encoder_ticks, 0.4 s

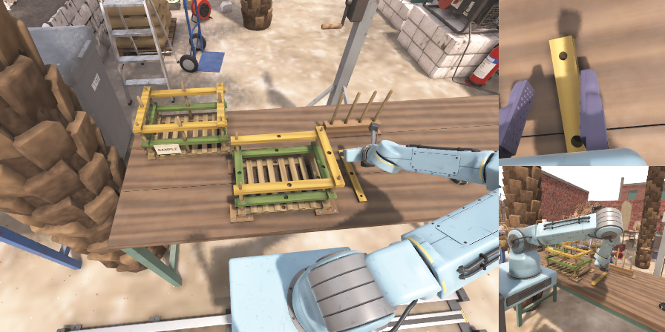R joints 80 72 57 118 -151 30 -110, 529 -272 59, 67 1 -74, 1 -100 0, 44. Torso joints 579. Base. Head -6 54. Camera 12 177 756, 58 -6 -81, -10 -100 0
2954,2863,2693,3396,331,2385,795,44,579,0,0,2048,1983,2668

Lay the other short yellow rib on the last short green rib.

2950,2917,2683,3387,274,2416,795,44,579,0,0,2048,1983,2668
